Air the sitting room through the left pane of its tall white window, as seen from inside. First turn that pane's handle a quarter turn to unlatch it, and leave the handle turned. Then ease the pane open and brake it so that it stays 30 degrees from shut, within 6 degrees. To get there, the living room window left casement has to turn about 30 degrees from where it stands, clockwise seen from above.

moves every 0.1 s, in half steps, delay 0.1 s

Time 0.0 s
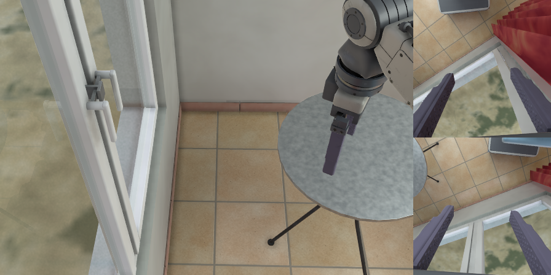C548 R544652375500600500451500413080e576614315 L475652272500600500451500413080e533614235

hold
R493504505500500502500
R484510514501498506500 L502500502500502500500
R467522531504494513500 L503500507
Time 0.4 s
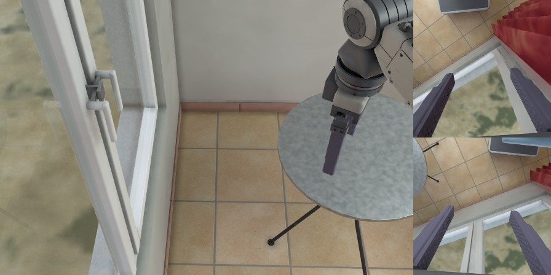C548 R544652376500600500451500413080e576614315 L475652272500600500451500413080e533614235

R448532549505492519500 L505500509500504500500
R430544564506488525500 L506500511500506500500
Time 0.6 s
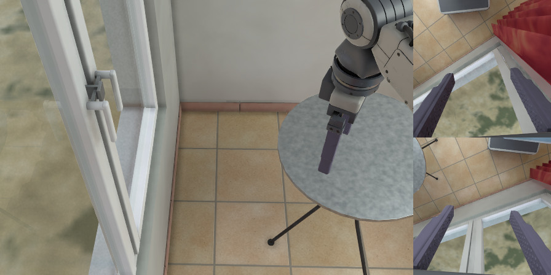C548 R541654378496600501453499412080e575614317 L475652272500600500451500413080e533614235

R416552574508488529500 L508500511500506500500
R407556581509486534500 L510500514500508500500
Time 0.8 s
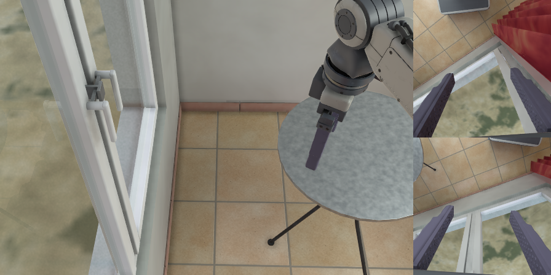C548 R535657384489599502456497410080e574614320 L475652273500600500449500414080e532614235

R403558582511486536500 L512500514500508500500
R400558584511486536500 L512498514500508500500
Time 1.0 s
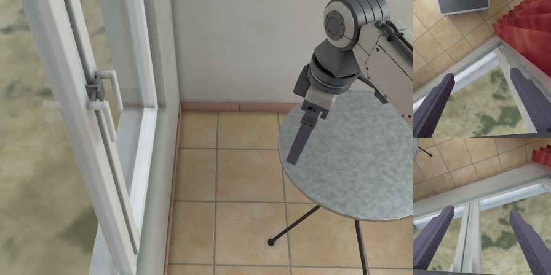C548 R528662390480598504460495409080e572614324 L476652274500600500447500415080e533614235

R401556582511486536500 L510498514500508500500
R399556582511486536500 L510498514500508500500
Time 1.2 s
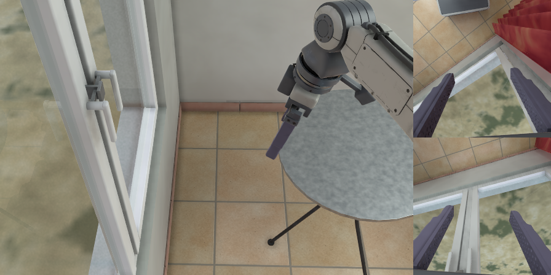C548 R519667397470595505464494407080e569615329 L477652275500600500445500416080e533614235

R399556580513486536500 L510500514500508500500
R397556577513486536500 L510500514500508500500
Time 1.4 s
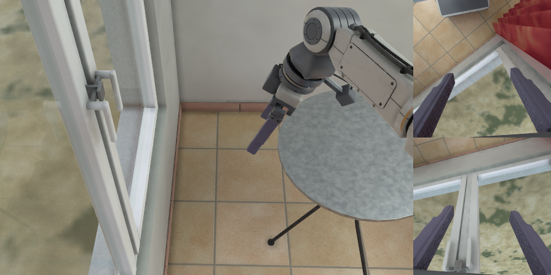C548 R511671404460592506469493405080e567616334 L478652277500600500444500417080e532614235

R396556575511484536500 L512500514500508500500
R394556573511484536500 L512500514500506500500
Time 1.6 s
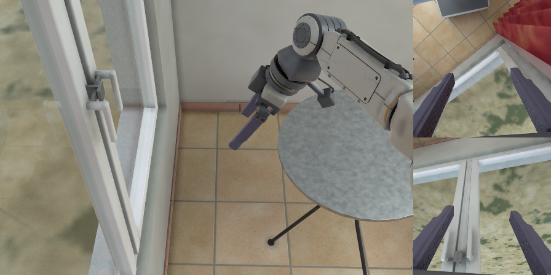C548 R505675408453588507472493404080e566617337 L479652277500600500442500418080e532614235

R392556573511484536500 L512500514500506500500
R391554568510486538500 L512500512500508498500
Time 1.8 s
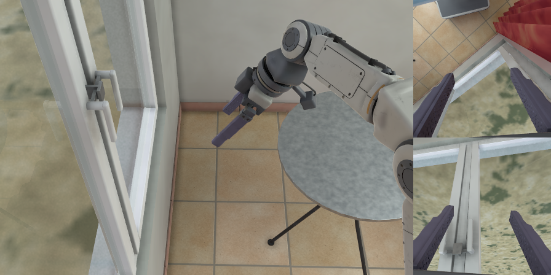C548 R496680414445583507477493403080e563619344 L479652279500600500440500420080e532614235

R389554564510486538500 L512500512500508498500
R388552560510486538500 L512500514500508498500
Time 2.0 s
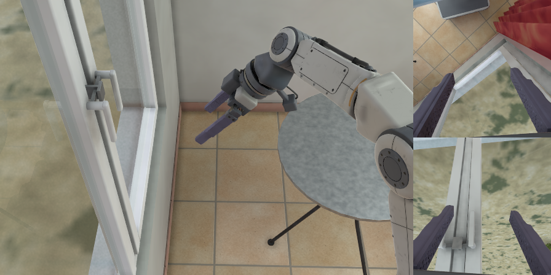C548 R485685421434575507483494402080e557624354 L481652280500600500438500421080e532614235

R384552555511486536500 L512500514500508500500
R386548545511486534500 L510500512500508500500
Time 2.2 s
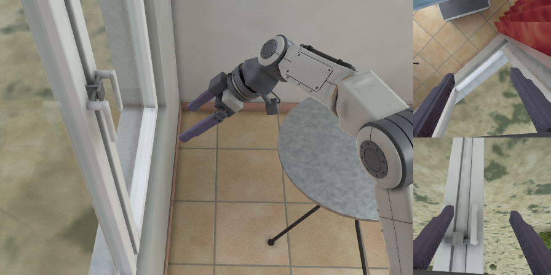C548 R476690426427568506488495401080e553629361 L482652281500600500437500423080e532614235

R391544536511488532500 L511500510
R407536524508490528500 L509500507500506500500
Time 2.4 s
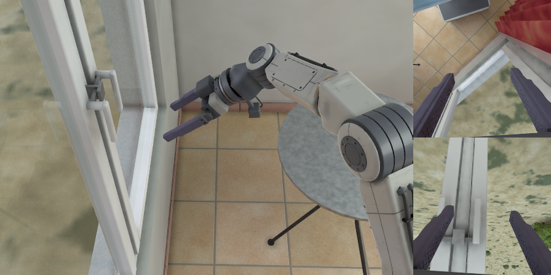C548 R467694430421561504492497400080e549635366 L483652282500600500435500424080e532614235

R427526513507492523500 L507500507
R452516507504494515500
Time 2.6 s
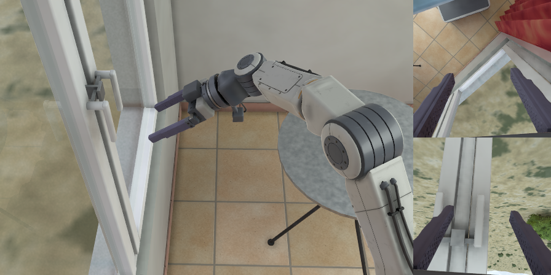C548 R459697432416554503495498400080e546639370 L483652283500600500434500425080e532614235

R475508502
R490502500
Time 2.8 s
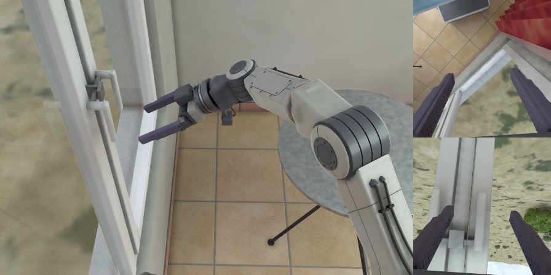C548 R456698433414551502497499400080e544641371 L484652283500600500433500425080e532614235

hold
hold
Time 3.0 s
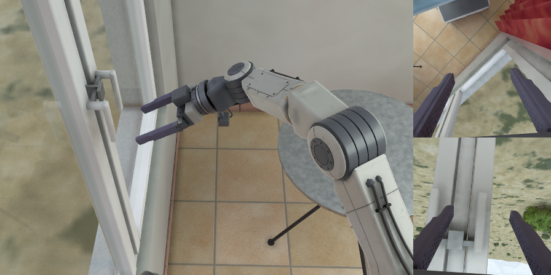C548 R455698433414550502497500400080e544641371 L484652283500600500433500425080e532614235

hold
R484506500500500500460
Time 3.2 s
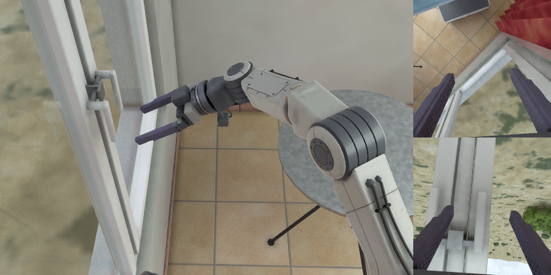C548 R455698433414550502497500400080e544641371 L484652283500600500433500425080e532614235

R464512501
R439520501
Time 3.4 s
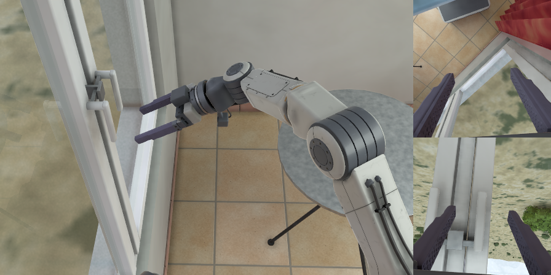C548 R453699433414550502497500400044e543642372 L484652283500600500433500425080e532614235

R425526503
R423526502
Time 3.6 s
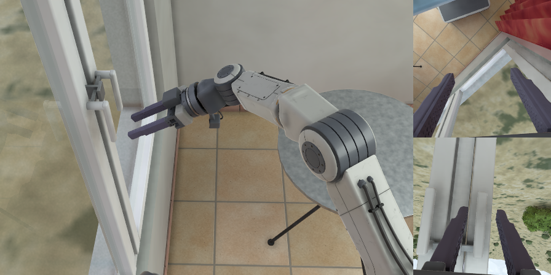C548 R449700433414550502497500400040e541644372 L484652283500600500433500425080e532614235

R425526503
R439520501
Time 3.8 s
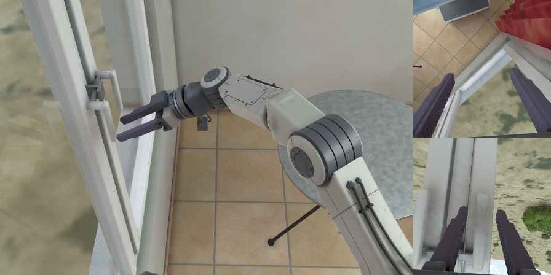C548 R441703433414550502497500400040e536650374 L484652283500600500433500425080e532614235

R455514501
hold
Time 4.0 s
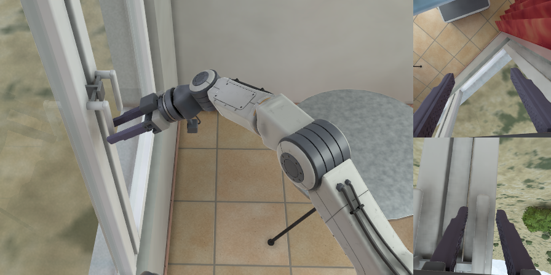C548 R437704433414550502497500400040e534652374 L484652283500600500433500425080e532614235

hold
hold
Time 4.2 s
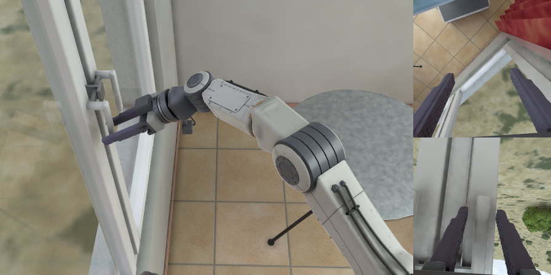C548 R435705433414550502497500400040e532654375 L484652283500600500433500425080e532614235

R498500500500500500460
hold
